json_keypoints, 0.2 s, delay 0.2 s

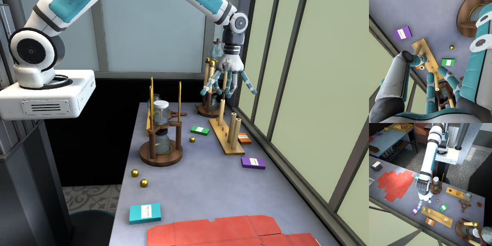R 683 25 281, -2 -2 -100, -8 100 -1, 35, tips 0 -25 146, 112 -36 130, 15 20 147, -15 21 147, -108 -35 133. Base. Camera 349 -737 531, 20 88 -43, 98 -20 4
{"arm": {"points": [685.3, 26.8, 400.5, 685.7, -2.3, 281.0, 681.2, 52.2, 280.2], "thumb": [0.0, -25.2, 146.3], "index": [112.2, -36.3, 129.5], "middle": [15.0, 20.3, 146.7], "ring": [-14.9, 20.8, 146.7], "little": [-108.1, -35.1, 133.5]}, "base": [0.0, 0.0, 0.000]}

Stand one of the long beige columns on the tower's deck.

{"arm": {"points": [744.6, 21.1, 363.3, 745.5, -7.2, 243.6, 744.1, 47.4, 243.1], "thumb": [0.0, -25.1, 146.4], "index": [113.0, -36.6, 129.8], "middle": [14.4, 20.9, 146.9], "ring": [-14.7, 20.7, 146.7], "little": [-112.4, -36.4, 129.2]}, "base": [0.0, -0.1, 0.000]}
